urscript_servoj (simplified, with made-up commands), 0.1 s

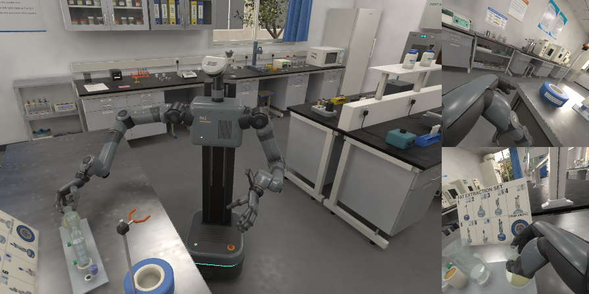R joints -10 82 -16 92 12 -20 142, 593 -580 110, 69 32 -65, 42 -91 0, 25, tips 17 25 124, 25 68 125, 6 66 124, -13 41 58. L joints -4 26 -2 113 -134 43 -130, 562 125 119, 35 -79 -51, -91 -41 -1, 96, tips 17 13 122, 29 -106 124, 6 -107 125, -18 -107 121. Torso joints 608. Base. Camera 1423 123 887, -88 -6 -46, -9 100 3
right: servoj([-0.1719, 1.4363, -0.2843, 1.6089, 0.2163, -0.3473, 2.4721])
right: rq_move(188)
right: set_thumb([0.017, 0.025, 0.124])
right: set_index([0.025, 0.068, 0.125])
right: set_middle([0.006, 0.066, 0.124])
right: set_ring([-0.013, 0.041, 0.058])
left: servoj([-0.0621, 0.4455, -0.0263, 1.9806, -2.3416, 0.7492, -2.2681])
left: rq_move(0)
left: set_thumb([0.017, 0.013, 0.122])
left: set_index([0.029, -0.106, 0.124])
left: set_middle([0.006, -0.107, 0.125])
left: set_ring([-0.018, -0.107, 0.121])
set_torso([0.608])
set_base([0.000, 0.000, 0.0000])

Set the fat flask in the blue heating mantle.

right: servoj([-0.2313, 1.5027, -0.2188, 1.7276, 0.2432, -0.4253, 2.5063])
right: rq_move(226)
right: set_thumb([0.019, 0.041, 0.119])
right: set_index([0.024, 0.060, 0.123])
right: set_middle([0.006, 0.060, 0.122])
left: servoj([-0.0627, 0.4463, -0.0256, 1.9807, -2.3397, 0.7488, -2.2689])
